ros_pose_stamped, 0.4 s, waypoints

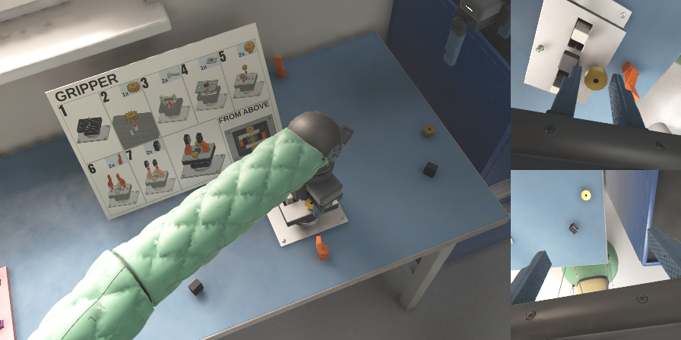R 669 -213 287, 0 0 -100, 0 -100 0, 110. L 630 151 108, 0 0 -100, -100 -8 0, 32. Camera 258 396 969, 49 -19 -85, -48 -87 -8
right_pose: {position: {x: 0.6687, y: -0.2130, z: 0.2873}, orientation: {x: 1.000, y: 0.000, z: -0.001, w: 0.001}}
right_gripper: {position: 0.1100}
left_pose: {position: {x: 0.6299, y: 0.1506, z: 0.1081}, orientation: {x: -0.736, y: 0.677, z: -0.001, w: 0.001}}
left_gripper: {position: 0.0323}

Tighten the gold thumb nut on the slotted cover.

right_pose: {position: {x: 0.6687, y: -0.2132, z: 0.2874}, orientation: {x: 1.000, y: 0.000, z: -0.001, w: 0.001}}
left_pose: {position: {x: 0.6299, y: 0.1510, z: 0.1086}, orientation: {x: -0.960, y: 0.281, z: -0.002, w: -0.002}}
